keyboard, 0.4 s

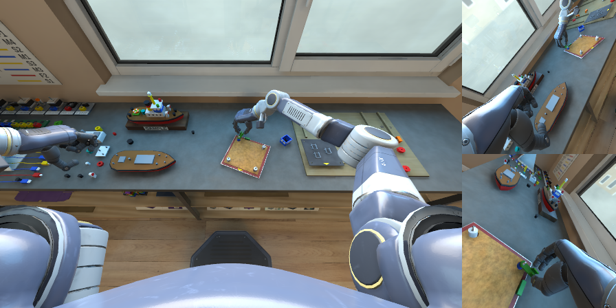R 51 588 504, -3 100 1, -93 -3 38, 16, tips 13 30 124, 22 61 126, 5 61 126, -10 43 56, -22 42 51. L -419 397 241, 1 100 0, -48 0 -88, 21, tips 17 -22 107, 17 -72 108, 6 -43 74, -10 -40 66, -21 -39 60. Base. Head 0 57. Camera 629, 0 84 54, 100 0 0

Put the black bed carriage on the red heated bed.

R> z6 index 2 2 0 middle 1 2 -1 ring 0 -2 6 little 0 -2 5
